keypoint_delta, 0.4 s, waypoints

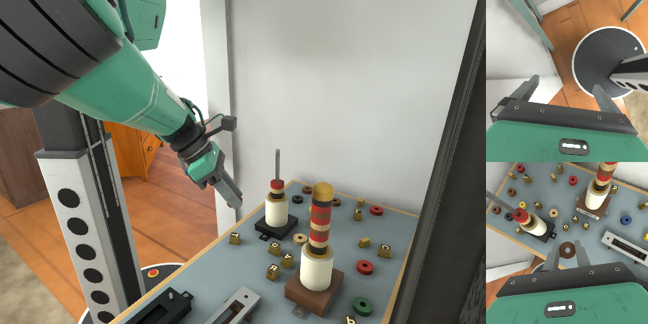R -26 319 538, 55 84 -2, -2 -1 -100, 31. L -181 476 1034, 26 92 -31, -92 14 -37, 110. Base. Camera 1254, -1 40 91, 100 3 0

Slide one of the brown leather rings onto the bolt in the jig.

R588401576492500511505500532 L500500500 B500500500
